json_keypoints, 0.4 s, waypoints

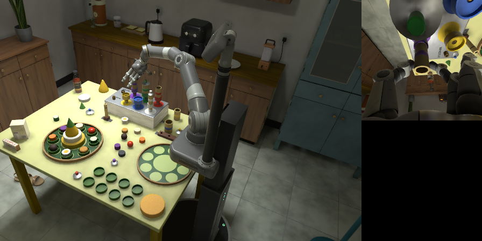R 782 -378 1105, 41 2 -91, 7 100 5, 34, tips 0 -29 176, 30 106 172, 0 28 178, -30 98 175. Base. Camera -352 1101 2133, 35 -72 -60, -87 -49 8
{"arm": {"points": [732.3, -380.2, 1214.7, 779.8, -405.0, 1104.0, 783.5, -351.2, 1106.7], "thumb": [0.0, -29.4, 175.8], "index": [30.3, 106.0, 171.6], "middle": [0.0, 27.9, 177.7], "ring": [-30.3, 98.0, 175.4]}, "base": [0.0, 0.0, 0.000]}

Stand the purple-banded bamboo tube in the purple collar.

{"arm": {"points": [731.3, -380.6, 1201.5, 779.7, -398.2, 1091.4, 782.5, -359.1, 1093.4], "thumb": [0.0, -20.8, 173.6], "index": [30.3, 108.0, 170.6], "middle": [0.0, 15.0, 174.1], "ring": [-30.3, 97.7, 175.5]}}
